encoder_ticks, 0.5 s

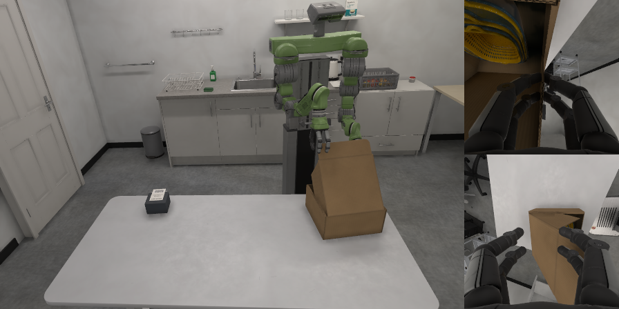R joints -5 -7 87 48 116 150 -57, 558 -163 431, 25 0 -97, -97 1 -25, 56, tips 18 -36 147, 18 36 146, -18 36 147, -18 -36 147. L joints -19 -28 22 110 0 -65 -49, 506 117 231, 78 -1 -63, -1 100 -2, 0, tips 18 7 146, 18 -6 146, -18 -7 146, -18 6 146. Torso joints 838. Base. Camera 1771 -675 1102, -88 7 -47, 12 99 -6
1992,1973,3036,2594,3372,3757,1397,56,18,-36,147,18,36,146,-18,36,147,-18,-36,147,1833,1728,2294,3297,2048,1314,1495,0,18,7,146,18,-6,146,-18,-7,146,-18,6,146,838,0,0,2048

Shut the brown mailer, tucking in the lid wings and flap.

1838,2021,2973,2604,3329,3758,1530,56,18,-36,147,18,36,146,-18,36,147,-18,-36,147,1832,1729,2292,3296,2047,1318,1494,0,18,-10,137,18,17,133,-18,13,135,-18,-16,134,838,0,0,2048
